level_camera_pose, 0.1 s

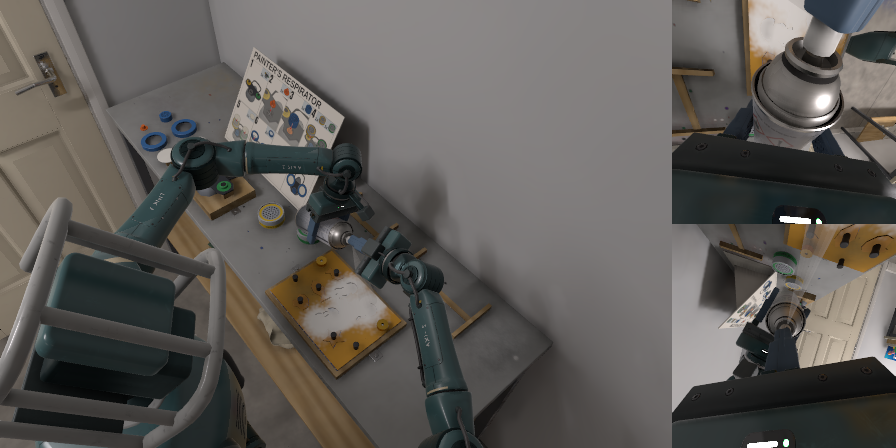R 38 837 653, -55 41 73, -57 46 -68, 0. L -28 900 728, -23 97 -11, -82 -25 -52, 66. Base. Camera 1049, 0 77 64, 100 0 0
R510709413445541573443546432000 L493725432477597489418475448066 B500500500

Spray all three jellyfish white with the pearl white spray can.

R508710414445541573443546431000 L495724431478597489417476449056
